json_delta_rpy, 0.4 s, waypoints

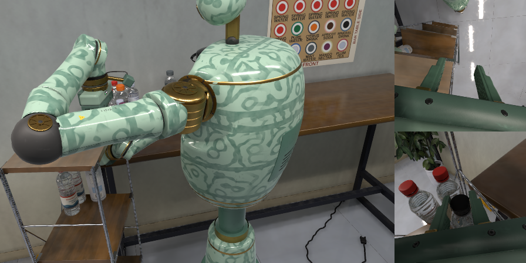R 592 104 1128, 90 18 -40, 20 -98 1, 30. L 253 289 1429, -1 1 -100, -47 88 1, 50. Base. Camera -387 822 1839, 47 -74 -47, -85 -52 -3

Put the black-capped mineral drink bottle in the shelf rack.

{"right": {"position": {"x": 3.0, "y": 1.4, "z": -7.1}, "rotation": {"roll": -0.1, "pitch": 0.0, "yaw": 0.1}, "grip": 0.18}, "left": {"position": {"x": -0.8, "y": -0.4, "z": 0.2}, "rotation": {"roll": -0.1, "pitch": 0.0, "yaw": 0.0}}, "base": {"forward": 0.1, "left": 0.0, "turn_left": 0.0}}
